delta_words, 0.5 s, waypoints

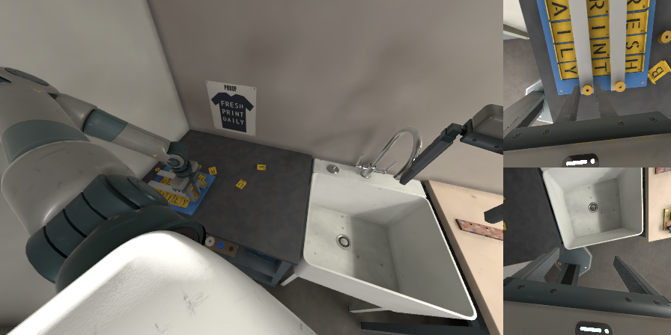R 391 289 183, 0 100 0, 78 0 -63, 128. L -259 657 416, 0 100 1, 27 -1 96, 34. Base. Head 39 48. Camera 705, 0 75 67, 100 0 0

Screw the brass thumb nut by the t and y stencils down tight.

R right 0 L right 0 ccw 5 close 21 B500500500
